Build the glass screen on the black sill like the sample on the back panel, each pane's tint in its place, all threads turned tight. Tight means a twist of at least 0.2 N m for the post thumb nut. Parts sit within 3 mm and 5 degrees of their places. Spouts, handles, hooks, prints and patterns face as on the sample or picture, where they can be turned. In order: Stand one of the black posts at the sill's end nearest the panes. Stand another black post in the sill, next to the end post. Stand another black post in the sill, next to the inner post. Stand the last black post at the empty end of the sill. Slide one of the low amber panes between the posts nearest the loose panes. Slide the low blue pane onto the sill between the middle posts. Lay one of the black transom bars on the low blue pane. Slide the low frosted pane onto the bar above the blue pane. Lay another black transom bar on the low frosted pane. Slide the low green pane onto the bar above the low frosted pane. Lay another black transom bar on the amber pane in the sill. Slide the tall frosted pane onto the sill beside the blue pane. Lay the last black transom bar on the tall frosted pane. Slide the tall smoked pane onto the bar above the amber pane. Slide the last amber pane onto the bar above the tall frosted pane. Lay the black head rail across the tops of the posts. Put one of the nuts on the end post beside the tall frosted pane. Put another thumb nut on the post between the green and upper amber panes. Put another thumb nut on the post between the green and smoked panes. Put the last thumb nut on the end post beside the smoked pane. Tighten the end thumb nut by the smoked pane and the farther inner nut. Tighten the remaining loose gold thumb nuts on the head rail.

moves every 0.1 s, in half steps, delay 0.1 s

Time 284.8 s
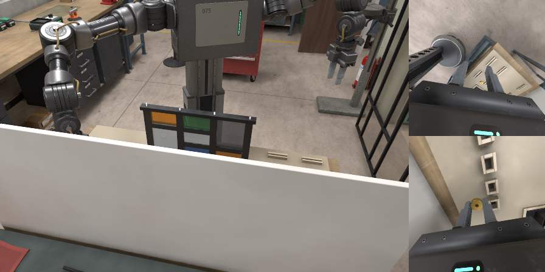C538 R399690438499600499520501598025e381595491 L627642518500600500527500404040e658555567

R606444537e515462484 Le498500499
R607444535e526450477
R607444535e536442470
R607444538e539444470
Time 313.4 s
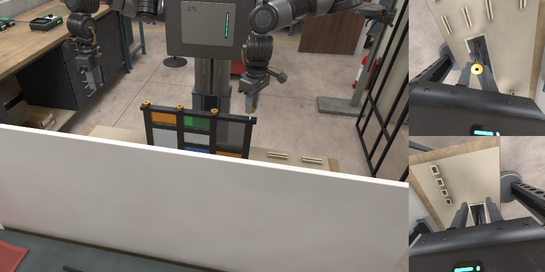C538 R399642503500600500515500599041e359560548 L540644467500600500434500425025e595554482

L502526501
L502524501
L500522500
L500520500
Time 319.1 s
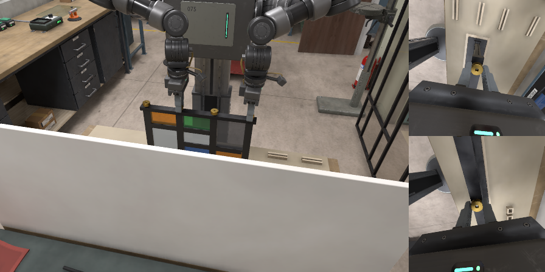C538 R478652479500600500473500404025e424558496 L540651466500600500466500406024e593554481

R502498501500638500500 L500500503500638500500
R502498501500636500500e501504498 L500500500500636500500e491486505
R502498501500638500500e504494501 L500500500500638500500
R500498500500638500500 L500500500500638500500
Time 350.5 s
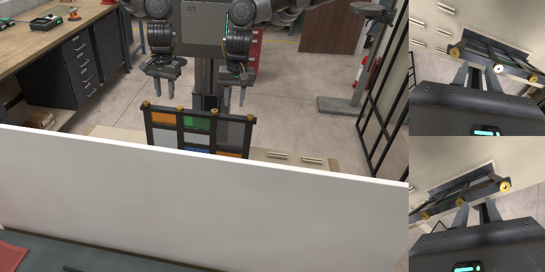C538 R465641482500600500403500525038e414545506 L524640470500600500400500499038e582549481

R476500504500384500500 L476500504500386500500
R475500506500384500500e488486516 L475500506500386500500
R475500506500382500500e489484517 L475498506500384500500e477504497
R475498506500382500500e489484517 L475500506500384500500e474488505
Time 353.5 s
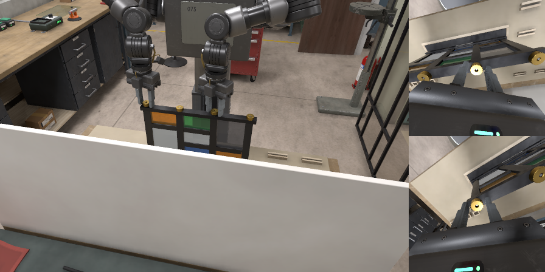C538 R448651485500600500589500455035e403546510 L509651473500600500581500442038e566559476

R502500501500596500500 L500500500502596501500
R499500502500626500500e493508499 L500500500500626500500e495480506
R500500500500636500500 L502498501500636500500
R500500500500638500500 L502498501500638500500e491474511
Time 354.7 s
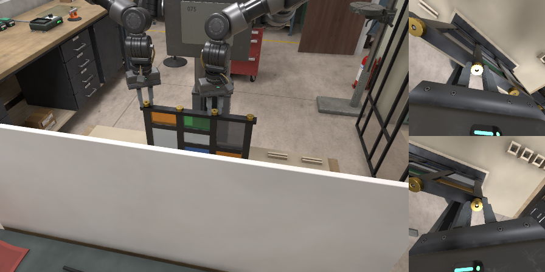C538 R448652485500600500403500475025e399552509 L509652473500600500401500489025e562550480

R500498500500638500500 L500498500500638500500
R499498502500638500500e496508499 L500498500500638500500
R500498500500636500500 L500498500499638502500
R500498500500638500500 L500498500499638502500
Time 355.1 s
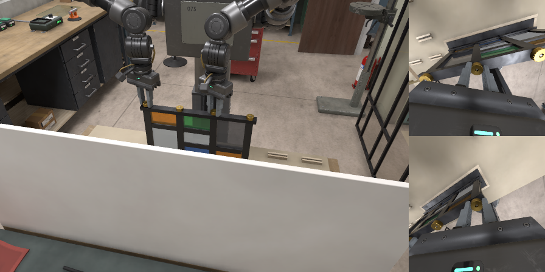C538 R448652485500600500420500560025e398554508 L509652473500600500430500571025e560546482

R500498500500638500500e497508498 L500498500500638500500e496494505
R500498500500638500500 L500498500500638500500
R499498502500638500500 L500498500500638500500e504502498
R500498503500638500500 L500498500500638500500
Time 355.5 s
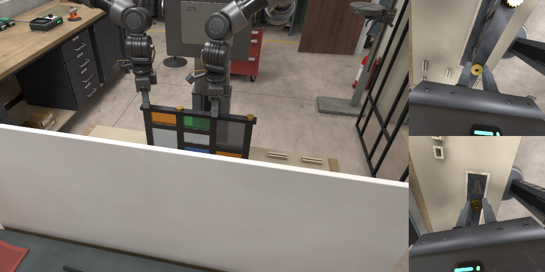C538 R448652485500600500497500600025e397555508 L509652473500600500512500599025e559544484

R500498503500638500500e498506499 L500498500500638500500
R500498500500638500500 L500498500500638500500e503500500
R500498500500630500500 L500498503500630500500
R500498500500604500500 L502498501500604500500
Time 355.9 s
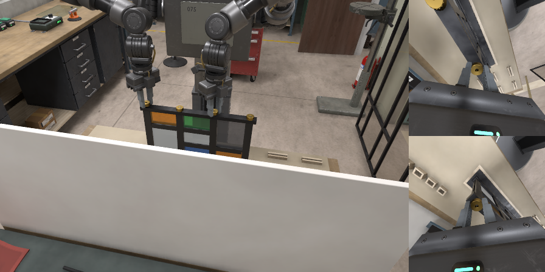C538 R448652485500600500576500565025e396557507 L509652473500600500585500553025e558544484

R502498501500566500513 L502498501500566500513
R500498503500526500500 L502498501500526500500
R500498503500490500500 L500498503500490500500
R500498500500440500500e503490502 L500498500500440500500
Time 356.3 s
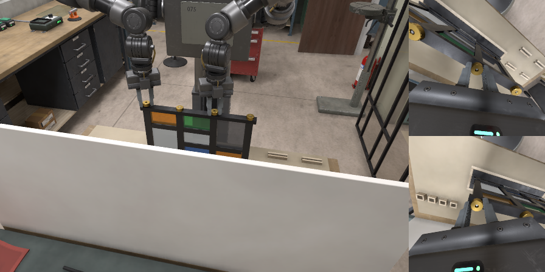C538 R448652485500600500595500531035e396559507 L509652473500600500599500517031e558544484

R500500500500396500500 L500500500500396500500
R500500500500370500500 L500500500500370500500
R500500500500364500500e506490502 L500500500500364500500
R500500500500362500500 L500500500500362500500
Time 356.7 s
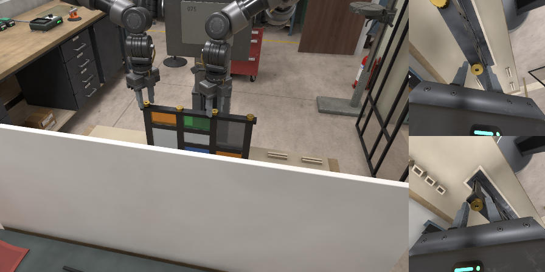C538 R448651485500600500556500583038e396557507 L509652473500600500568500573038e560546482

R502500501500362500500 L502500501500362500500e510518490
R502500501500364500500 L502500501500364500500
R500498500500364500500e508486503 L500498500500364500500
R500498500500362500500 L500500500500362500500
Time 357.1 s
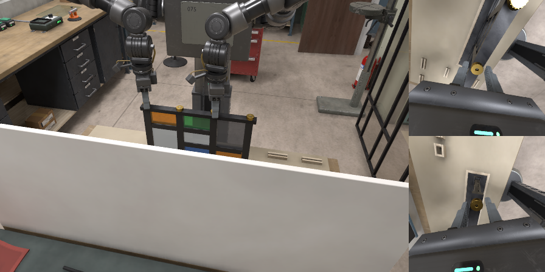C538 R448651485500600500470500596038e397556508 L509651473500600500485500599038e562550480

R500500500500362500500 L500500500500362500500
R502500501500364500500e506488502 L500500500500364500500e506518492
R500500500500362500500 L500500500500362500500
R499498502500362500500 L499500502500362500500
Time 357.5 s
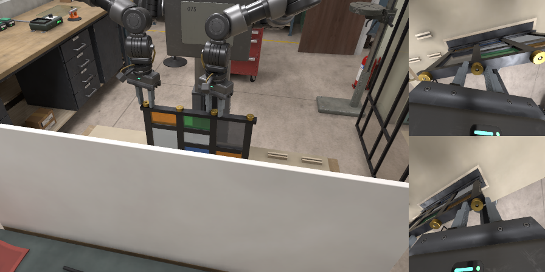C538 R448651485500600500407500536038e398553508 L509651472500600500413500550038e564554478

R500500503500362500500e506488502 L500500503500362500500
R500500500500364500500 L500500500500364500500
R500500500500362500500 L500500500500362500500e505516494
R501500498500362500500 L500500500501362498500
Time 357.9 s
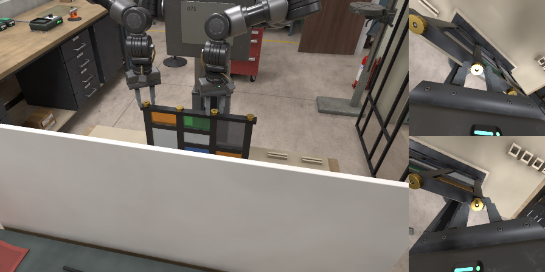C538 R448651485500600500414500450038e399551508 L509652473500600500407500463038e566558476

R500500500500362500500e509486505 L500498500501362498500
R499500502500364500500 L499500502500364500500e501502498
R499498502500364500500 L502500501500364500500e500492503
R500498500500364500500 L502500501500364500500
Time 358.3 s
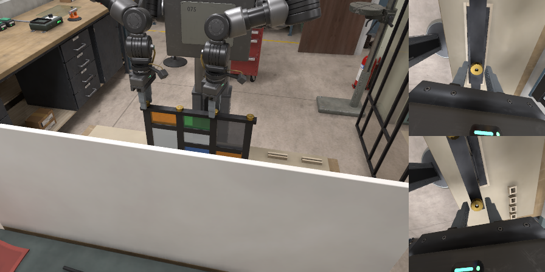C538 R448652485500600500486500401038e401549509 L509652473500600500472500404038e566561475

R502500501500364500500 L502500501500364500500e500500500
R500500500500364500500 L500500500500364500500e499496502
R500500500500370500463 L498500499500372500462
R500500500500404500500 L499500502500404500500
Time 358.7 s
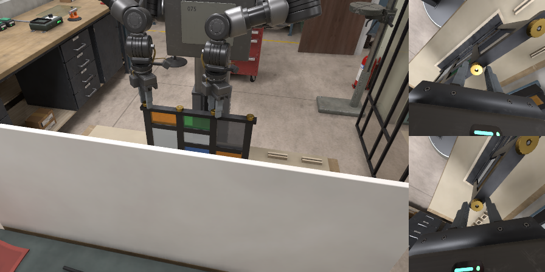C538 R448651485500600500568500427038e402547509 L509651473500600500557500418038e566560476

R500500500500444500500 L500500500500444500500
L500498500500478500500
hold
R500500500500500500500
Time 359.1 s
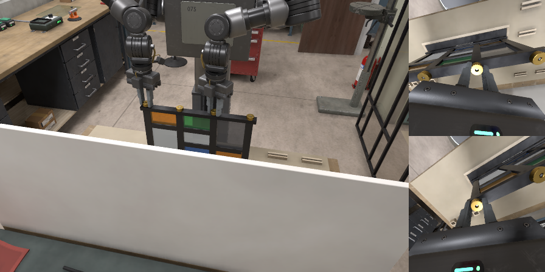C538 R448651485500600500589500455025e403546510 L509652473500600500582500442024e567561475

hold
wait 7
R500500500500550500500e503498500 L502498501500550500500e498486506
R500500500500600500500 L502498501500600500500
R500500500500632500500 L502498501500632500500
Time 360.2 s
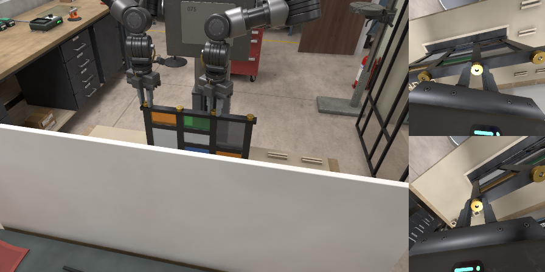C538 R448651485500600500585500448025e403546510 L509652473500600500577500436024e566561475

R499500502500636500500 L502498501500636500500e494480508
R500500500500638500500 L500498500500638500500
R499500502500638500500e494508498 L500498500500638500500e491474511
R500500503500638500500 L502498501500638500500
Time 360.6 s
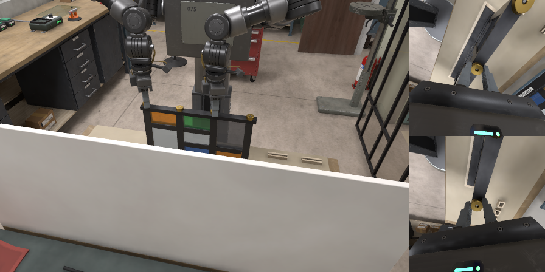C538 R448652485500600500515500401025e401548509 L509652473500600500500500400024e565557477

R500498503500638500500 L502496501500638500500
R500498500500636500500e494510498 L500496500500636500500e491478511
R500498500500638500500 L500496500500638500500
R500498503500636500500 L500496500500636500500
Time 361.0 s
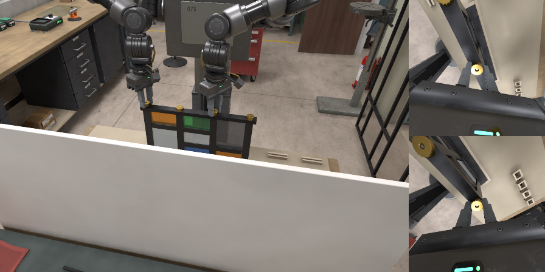C538 R448652485500600500431500427025e400550509 L509652473500600500421500438024e564553478

R500498503500638500500e494508498 L502496501500638500500e489476514
R502498501500636500500 L500496500500636500500
R502498501500638500500 L500496500500636500500
R502498501500638500500e494508498 L500496503500638500500e487476513
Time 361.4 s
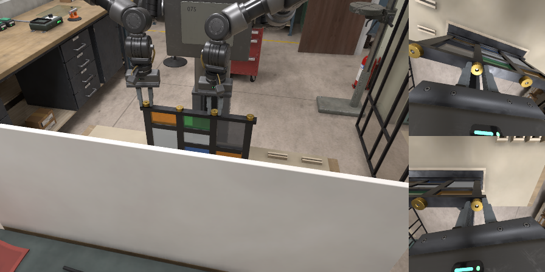C538 R448652485500600500400500508025e398552508 L509652473500600500403500523024e562549480

R502498501500638500500 L499496502500638500500
R500498500500638500500 L500496503500638500500
R499498502500638500500e496508499 L499496502500638500500e488478516
R499498502500636500500 L499496502500638500500e498490506
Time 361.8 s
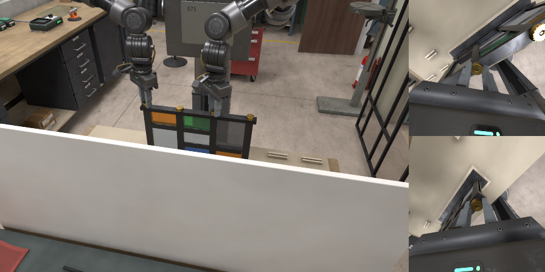C538 R448652485500600500445500583025e397555508 L509652473500600500457500590024e559546483

R500498503500638500500 L499496502500638500500
R502498501500638500500 L500496500500638500500e504498501
R500498500500638500500 L500496500500636500500e506500499
R500498500500636500500 L500496503500636500500
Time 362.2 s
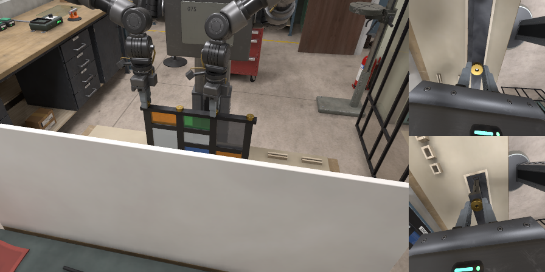C538 R448652485500600500531500595025e397556507 L509652473500600500544500590024e558544484

R500498500500632500500e496506499 L500496503500632500500
R502498501500604500500 L500496503500604500500
R500498503500566500513 L502496501500566500513
R500498503500526500500 L502496501500526500500
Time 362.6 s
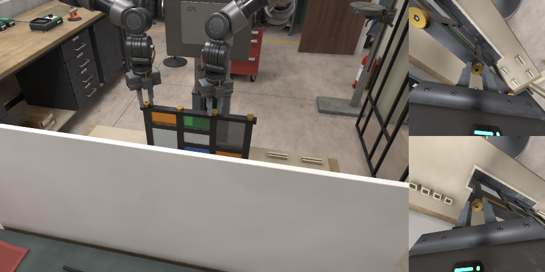C538 R448652485500600500591500542025e396558507 L509652473500600500596500528024e558543484

R499498502500490500500 L500496500500492500500
R502498501500440500500 L500498503500440500500
R500500500500398500500e504490501 L500500500500396500500e509512492
R500500500500372500500 L500500500500370500500
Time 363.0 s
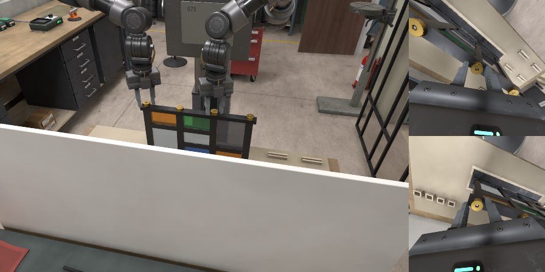C538 R448651485500600500590500543038e396558507 L509651473500600500596500529037e558543484

R500500500500364500500 L501500498500364500500
R502500501500362500500e506488502 L502500501500362500500
R500500500500362500500 L502500501500364500500
R500498500500362500500 L500500500500362500500e510516490
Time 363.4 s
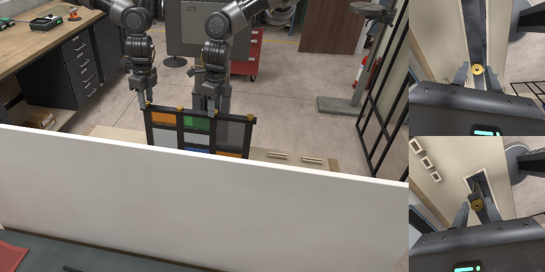C538 R448652485500600500526500597038e397556507 L509651473500600500540500592037e561547482

R500498500500362500500 L500500500500362500500
R500500500500364500500e505488504 L500500500500364500500
R499500502500362500500 L499500502500364500500
R502500501500362500500 L500500500500362500500e507518491
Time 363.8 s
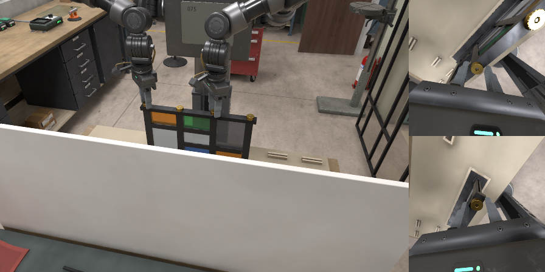C538 R448651485500600500440500580038e398554508 L509651473500600500453500588037e563550480

R502498501500364500500 L500500500500364500500
R500500500500362500500e508486503 L502500501500362500500
R500500500500364500500 L502500501500364500500
R500500500500364500500 L500500500500364500500
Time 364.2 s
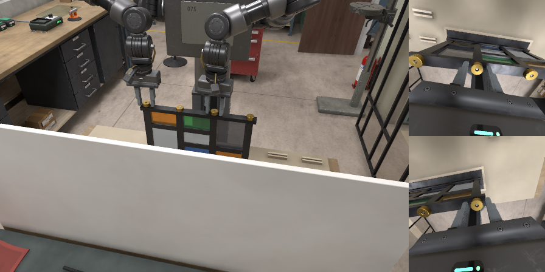C538 R448651485500600500400500503038e399552508 L509651473500600500402500518037e564554478

R500498500500364500500e505488504 L500500500500362500500e503518492
R500498500500362500500 L500500500500362500500
R500500500500362500500e508486503 L500500500501362498500
R500500503500364500500 L499500502500364500500
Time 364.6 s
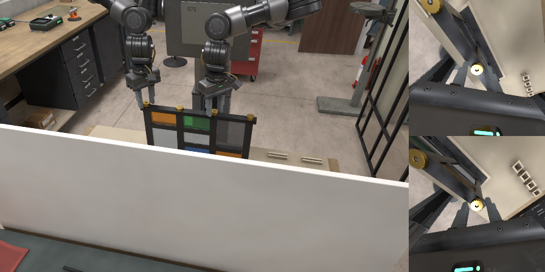C538 R448651485500600500435500424038e400550509 L509651473500600500425500434037e566558476

R502500501501362498500e508486503 L499500502500364500500e500502497
R500500500500362500500 L502500501500364500500e499494502
R500500500500364500500 L500498500500364500500
R499500502500364500500 L500500500500364500500e504512495
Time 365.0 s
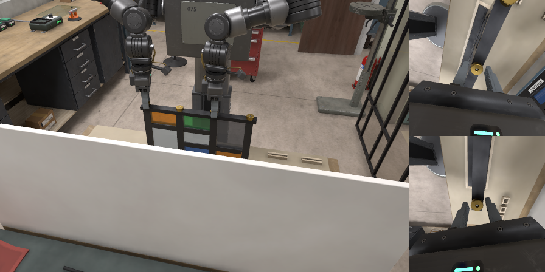C538 R448651485500600500520500402038e402548509 L509651473500600500505500400037e566560476

R500498500500370500462 L500500500500370500462
R500498500500406500500 L500500500500404500500
R500500500500446500500 L500500500500444500500
R500500500500480500500
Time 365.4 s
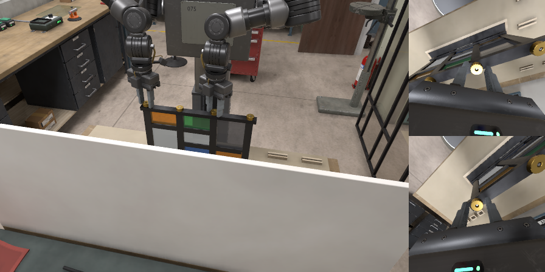C538 R448651485500600500585500447035e402546510 L509651473500600500576500435031e567562475

L502500501500494500500
hold
R500500500500500500500
hold
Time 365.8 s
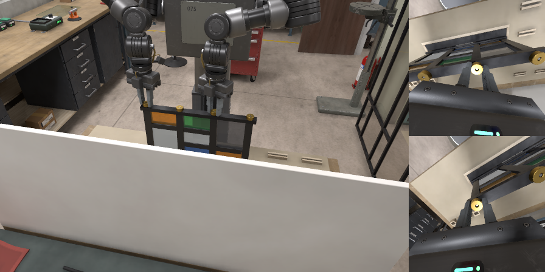C538 R448651485500600500589500455025e403546510 L509651473500600500582500442025e567563474

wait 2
R500500500500550500500e502500501 L500500500500550500500
R500500500500600500500 L500500500500600500500e495482506
R500500500500632500500 L500500500500632500500
R500500500500636500500 L500500500500636500500
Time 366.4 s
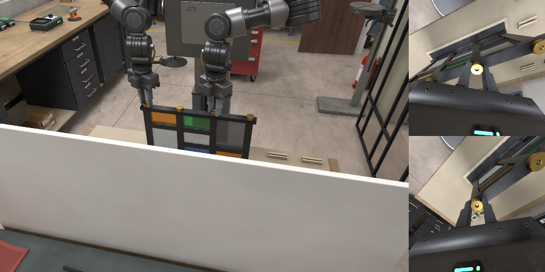C538 R448651485500600500572500431025e403546510 L509651473500600500562500421025e567562475

R500500500500636500500 L500500500500636500500e493478509
R500500500500638500500 L500500500500638500500
R500500500500638500500e496508499 L502500501500638500500
R500500500500636500500 L502500501500638500500
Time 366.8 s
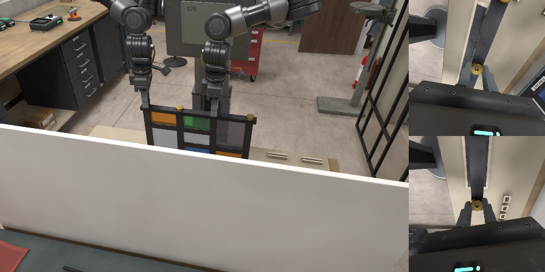C538 R448651485500600500492500400025e401549509 L509651473500600500477500403025e566557476

R500500500500638500500 L502500501500638500500
R499500502500638500500e492510497 L500500500500638500500e489476511
R499500502500638500500 L500498500498636499500
R500500503500636500500 L500498500498636499500
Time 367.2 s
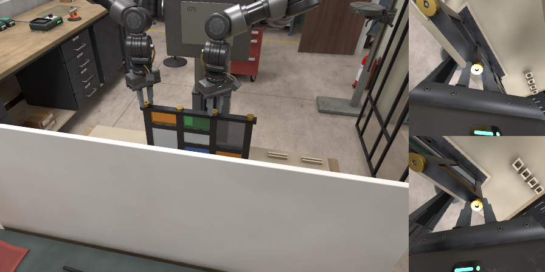C538 R448651485500600500417500445025e399551509 L509651473500600501409500457025e565554478

R502500501500636500500e494510498 L500498500500636500500
R502500501500636500500 L500498500500636500500
R502500501500636500500 L500498500500638500500e487476513
R502500501500638500500 L500498500499638502500
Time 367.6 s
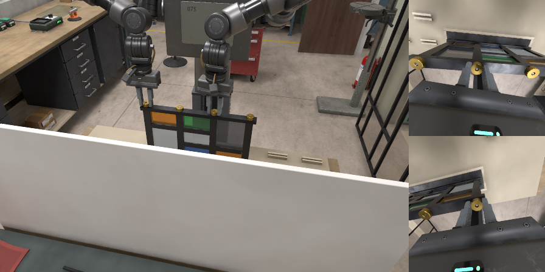C538 R448651485500600500405500530025e398553508 L509651473500600500410500543025e562550480

R500500500500636500500e496506499 L500498500500636500500
R500500500500636500500 L500498500500636500500
R500498500500638500500 L500498500500638500500e486476515
R500498500500638500500 L500498500500638500500
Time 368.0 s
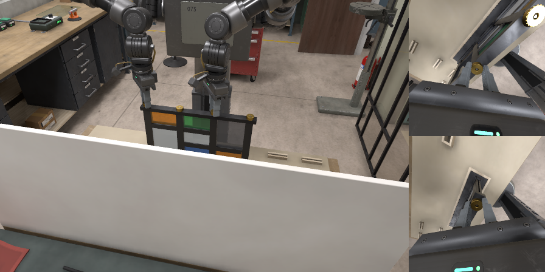C538 R448652485500600500464500593025e397555508 L509651473500600500478500598025e560546482

R500498500500638500500e496508499 L500498500500636500500e496492505
R500498500500638500500 L499498502500638500500
R500498500500636500500 L499498502500636500500
R500498500500632500500e496506499 L500498503500632500500
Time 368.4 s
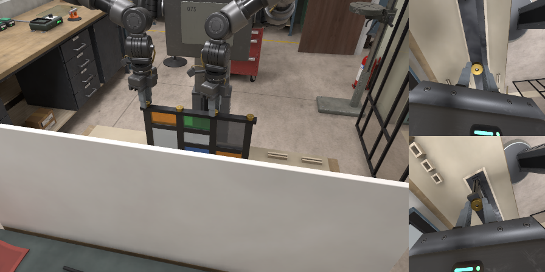C538 R448652485500600500551500586025e396557507 L509651473500600500563500578025e559544484

R500498500500602500500 L500498503500602500500
R500498500500568500513 L500498503500568500513
R500498500500526500500 L500498500502526501500
R500498500499492502500 L500498500502492501500
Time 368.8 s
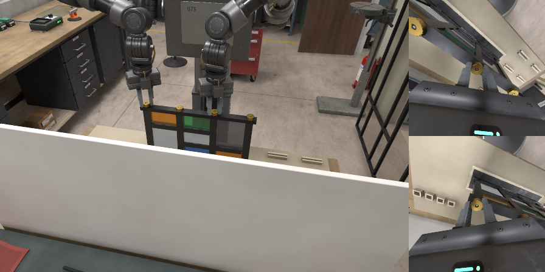C538 R448652485500600501594500534025e396558507 L509652473500600499598500520025e557542485

R500498503500440500500 L500498500500440500500
R502500501500396500500e503490502 L502500501500396500500
R500500500500370500500 L502500501500370500500
R500500500500364500500 L500500500500364500500e511518489
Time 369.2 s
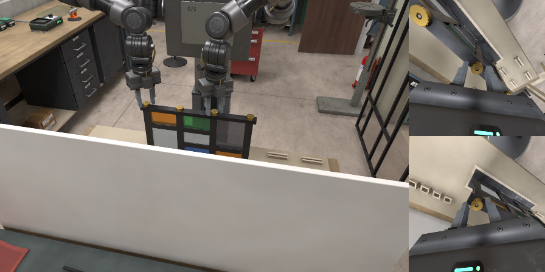C538 R448651485500600500580500560038e396558507 L509651473500600500588500547038e558543484

R502500501500364500500 L500500500500364500500
R502500501500362500500e506488502 L500500500500362500500
R499500502500360500500 L499500502500362500500
R500500500500360500500e505484504 L500500500500360500500e509518489
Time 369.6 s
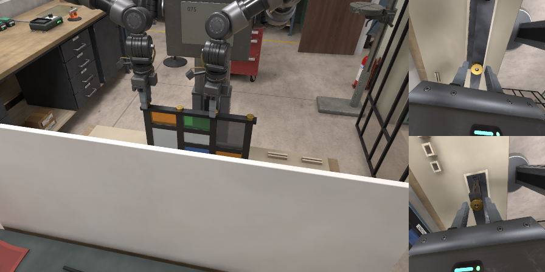C538 R448651485500600500504500600038e397556507 L509651473500600500519500598038e561547482

R500500500500362500500 L502502501500362500500
R500500500500364500500 L501500498500364500500
R502500501500364500500e505488504 L502500501500364500500
R500500500500364500500 L500500500500364500500e507518491
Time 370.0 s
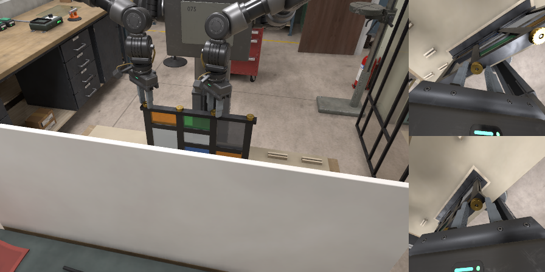C538 R448651485500600500424500565038e398554508 L509651473500600500434500575038e563551479

R500498500500362500500 L499500502500362500500
R502498501500362500500 L500500500500362500500
R499500502500362500500e506490502 L500498500500362500500e506518492
R499500502500364500500 L500500500500362500500
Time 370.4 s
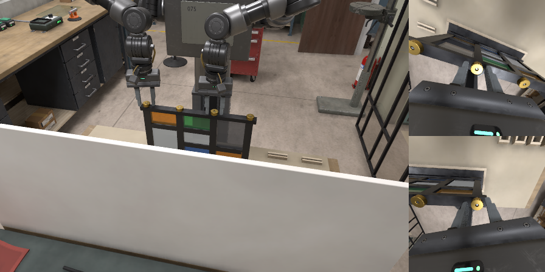C538 R448651485500600500402500481038e399552508 L509651473500600500400500496038e565555477

R500500500500364500500 L500500500500364500500
R500500500500362500500e508488503 L499500502500362500500e506520492
R500500500500362500500 L500500500500364500500
R500498500500362500500 L500500500500362500500e504514495
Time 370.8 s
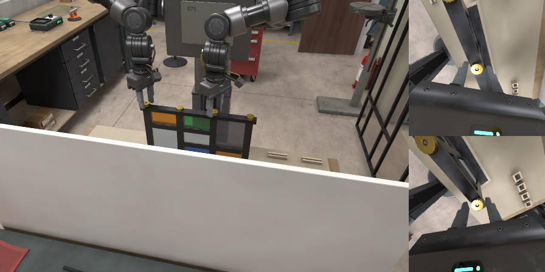C538 R448652485500600500454500411038e400550509 L509651473500600500441500419038e566559476

R500500500500362500500 L502500501502362501500e502498501
R500500500500364500500 L502500501500364500500
R502500501500362500500e510486503 L502498501500362500500e501502498
R499500502500370500462 L499500502500370500462
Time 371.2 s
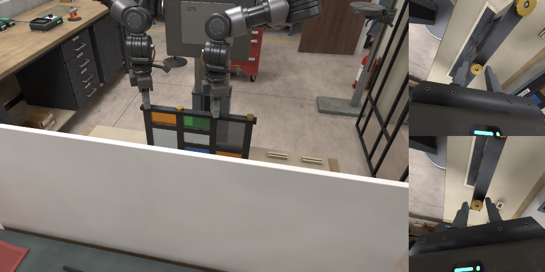C538 R448651485500600500541500409038e402548509 L509651473500600500527500404038e566560476

R500500500500404500500 L500500500500404500500
R500500500500446500500 L500500500500446500500
L500500500500478500500
R500498500500494500500
